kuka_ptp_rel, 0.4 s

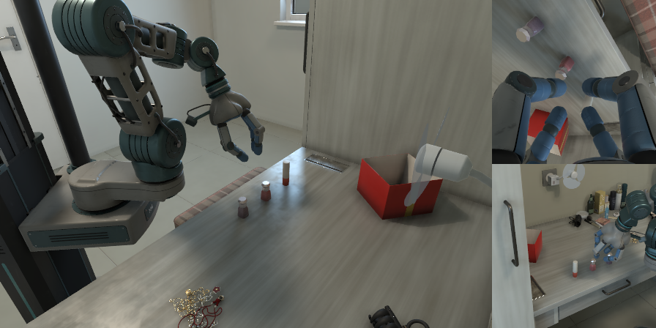R joints 10 -76 -27 145 50 54 -32, 442 31 123, 39 -23 -89, 58 81 4, 34, tips 0 -26 157, 27 0 157, 0 27 157, -26 0 157. Torso joints 444. Camera 407 -687 493, 3 87 -49, 100 -6 -4

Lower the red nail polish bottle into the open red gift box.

PTP_REL {A1 10.73, A2 -11.56, A3 6.89, A4 0.42, A5 -1.88, A6 -6.20, A7 6.82}
GRIP(32.8)
SET_thumb({thumb_x 0.0, thumb_y -2.5, thumb_z 1.3})
SET_index({index_x 2.5, index_y 0.0, index_z 1.0})
SET_middle({middle_x 0.0, middle_y 2.5, middle_z 1.0})
SET_ring({ring_x -2.4, ring_y 0.0, ring_z 1.0})
